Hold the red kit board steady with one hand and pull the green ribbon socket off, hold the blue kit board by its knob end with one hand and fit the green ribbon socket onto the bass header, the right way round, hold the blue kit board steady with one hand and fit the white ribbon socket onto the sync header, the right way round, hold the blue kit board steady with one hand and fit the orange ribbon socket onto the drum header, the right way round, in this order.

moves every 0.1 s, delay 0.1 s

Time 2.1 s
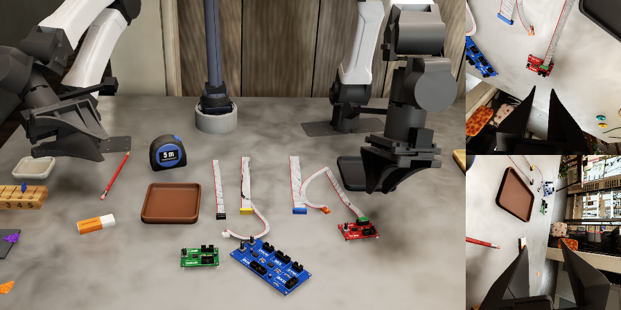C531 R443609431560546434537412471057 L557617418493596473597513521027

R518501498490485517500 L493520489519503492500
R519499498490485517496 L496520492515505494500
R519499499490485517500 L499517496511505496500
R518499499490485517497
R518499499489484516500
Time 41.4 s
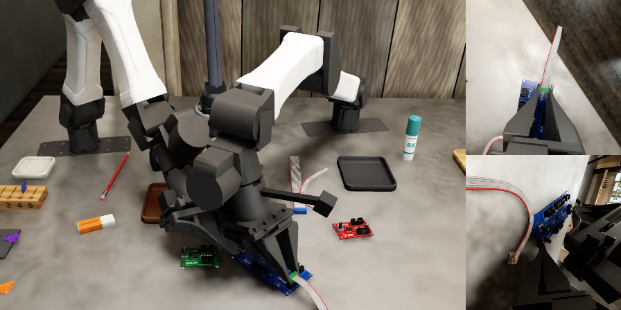C531 R500634393533561428546423456000 L517629378524593471429496430017

L499506501
L500512507503500500500
L500521513507501502500
L500530518510501502500
L499541525515501502500
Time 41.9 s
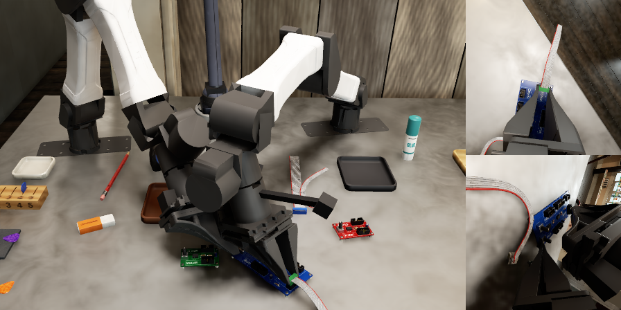C531 R500634393533561428546423456000 L517629378523593470430495429017

L500555534521501501500
L499568543527501502500
L500570544
L499569544527501502500
L501566541526501501500
L500563540525501501500
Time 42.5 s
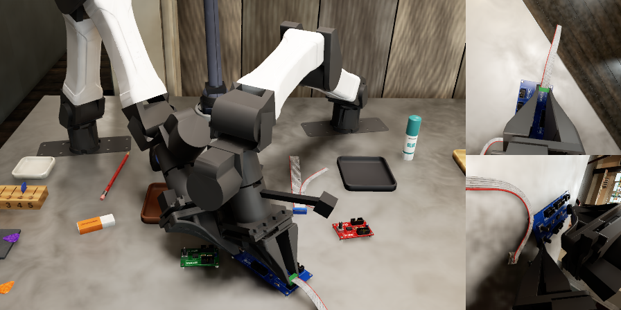C531 R500634393533561428546423456000 L517630378522593471429495429017

L500562539
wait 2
L504544531519501500500
L509530525514500498500
L510528527515498497500
L512529529516496496500
L513530530517500496500
L511529527516505497500
